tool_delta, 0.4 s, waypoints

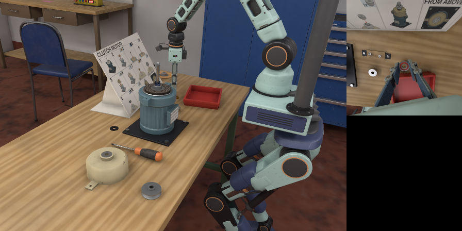R 27 532 1339, 0 100 0, 3 0 100, 28. Base. Camera 606, 2 46 89, 100 -4 0

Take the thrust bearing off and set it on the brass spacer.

R499499504500500500472 B500500500
